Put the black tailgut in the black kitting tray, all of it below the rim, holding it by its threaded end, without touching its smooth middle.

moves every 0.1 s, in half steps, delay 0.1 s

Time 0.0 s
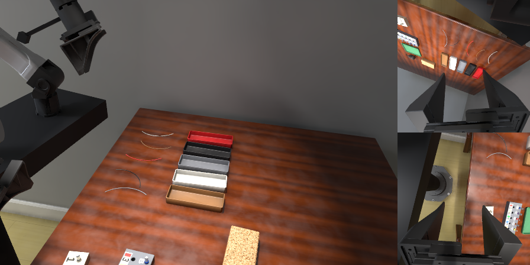C532 R419601363513593535599490488075 L432579440542588477480533592075

hold
L506504494502506498500
L516510486508516494500
L534520474514528488500
L548530461518540480488
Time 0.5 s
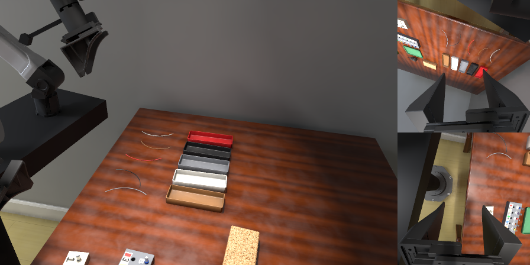C532 R419601363513593535599490488075 L434581438542588477488531594075

L559540449518546472500
L567548443520550464485
L571556437520552460500
L573564433520554458484
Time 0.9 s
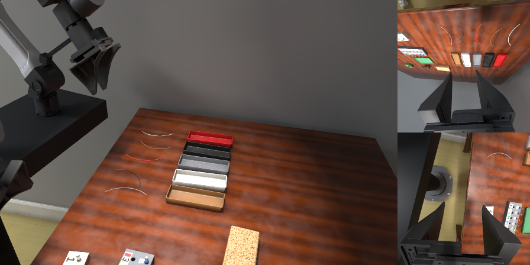C532 R419601363513593535599490488075 L445588429551582473523518596048

L569568435524554468500
L565574437532554480490
L559574443540552496500
L549574453544550512494
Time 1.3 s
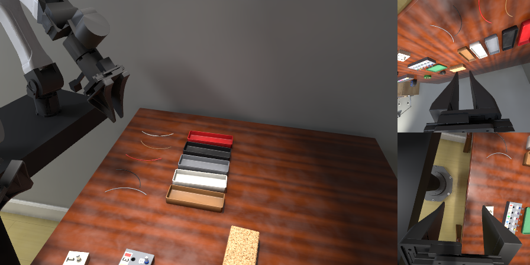C532 R419601363513593535599490488075 L459601416555577467557495582022

L544570462546548523500
L540572466546548527500
L532570472542548530500
L526570476538552532500
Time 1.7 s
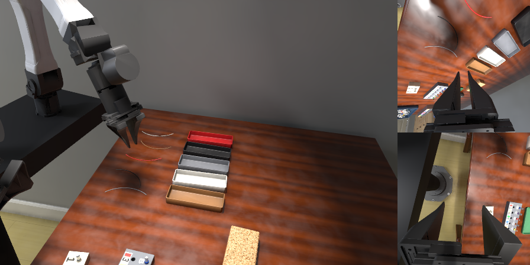C532 R419601363513593535599490488075 L467614409533592479581484556016

L520564482534550532500
L514558488530546532500
L506548494524540528500
L502538498516532522500
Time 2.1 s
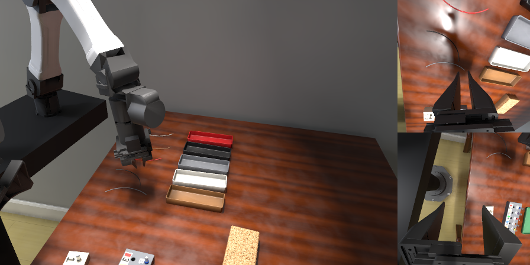C532 R419601363513593535599490488075 L470626406508599493597494525016

L500526498508522512500
hold
hold
hold
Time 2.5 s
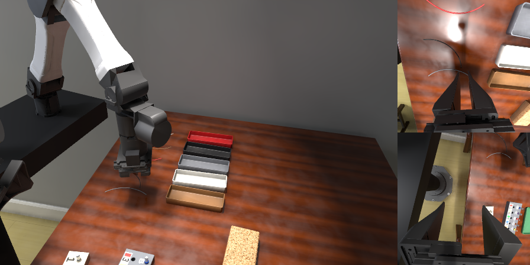C532 R419601363513593535599490488075 L470630406501600498599500513016

L498514500500500504500
L496530500498500508500
L494542500498500508500
L496544500498500508500
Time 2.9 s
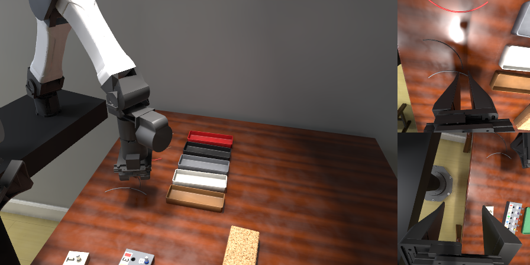C532 R419601363513593535599490488075 L470633406498600498599503513016

L498538500
L498530500
L500522500
L500516500
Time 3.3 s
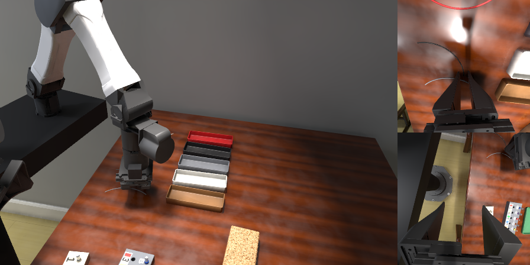C532 R419601363513593535599490488075 L469640406495600498599505513016

hold
hold
L500512498500500500484
hold
hold
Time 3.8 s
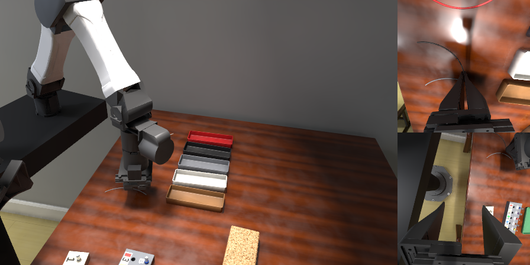C532 R419601363513593535599490488075 L469640407495600499599505513000

hold
L502504498
L502490498
L502472498
L502452498
L502448498
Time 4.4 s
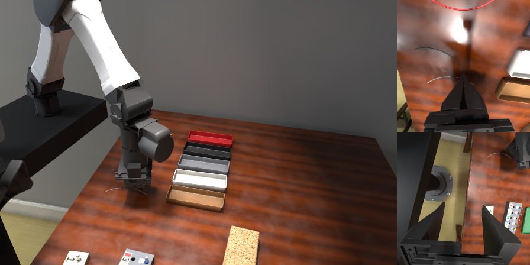C532 R419601363513593535599490488075 L469637406495600498599505513000

L500456500
L498472500
L498486500
hold
